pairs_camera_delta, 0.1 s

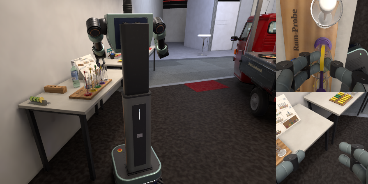R 28 -582 1769, -37 35 86, 86 -21 46, 57, tips 0 -38 145, 12 37 146, -12 36 146. L -404 -280 1804, 0 92 38, 98 8 -19, 2, tips 0 10 145, 12 -9 146, -12 -9 146. Base. Camera 1430, -2 -93 -38

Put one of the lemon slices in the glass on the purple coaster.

R: position x=+0 y=+0 z=+0 rotation rx=+0.0 ry=+0.0 rz=-0.1 grip=+1 thumb thumb_x=+0 thumb_y=+0 thumb_z=+0 index index_x=+0 index_y=+0 index_z=+0 middle middle_x=+0 middle_y=+0 middle_z=+0 | L: position x=+0 y=+0 z=+0 grip=+2 thumb thumb_x=+0 thumb_y=+2 thumb_z=+0 index index_x=+0 index_y=-2 index_z=+0 middle middle_x=+0 middle_y=-2 middle_z=+0 | base forward=+0 left=+0 turn_left=+0.0
